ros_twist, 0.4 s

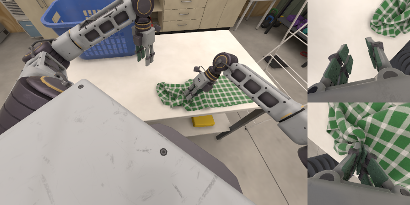R 505 130 48, -33 31 -89, 73 -51 -45, 2. L 458 390 193, -1 1 -100, 0 -100 -1, 44. Camera 81 45 592, 42 32 -85, 61 -79 0

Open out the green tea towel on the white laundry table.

right_twist: {linear: {x: 0.036, y: -0.009, z: -0.023}, angular: {x: -0.02, y: -0.03, z: 0.01}}
right_gripper: {position: 0.001}
left_twist: {linear: {x: 0.000, y: 0.000, z: 0.000}, angular: {x: 0.00, y: 0.00, z: 0.00}}
left_gripper: {position: 0.043}
